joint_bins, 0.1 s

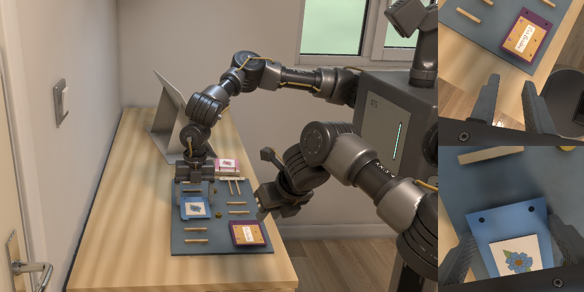R joints 100 10 -117 71 -69 18 65, 612 -139 845, 0 0 -100, -100 4 0, 84. L joints 87 51 -70 122 -71 10 -89, 482 179 976, 14 -55 -82, -97 -26 1, 28. Torso joints 657. Base. Camera 747 1015 1483, -16 -91 -37, -99 16 4

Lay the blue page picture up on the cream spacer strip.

132 129 130 131 125 130 129 184 128 128 128 128 128 128 128 64 128 128 128 128
